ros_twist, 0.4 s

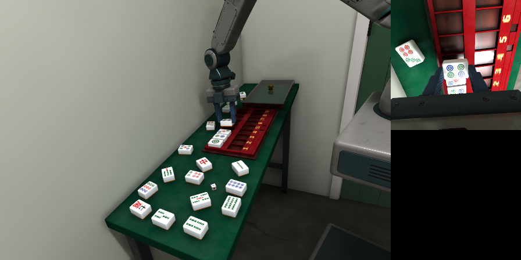R 559 87 61, -10 2 -99, -95 -29 9, 45. Camera 52 693 421, 68 -59 -44, -70 -70 -14

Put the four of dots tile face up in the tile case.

twist: {linear: {x: 0.003, y: -0.002, z: -0.022}, angular: {x: 0.00, y: 0.00, z: 0.00}}
gripper: {position: 0.036}
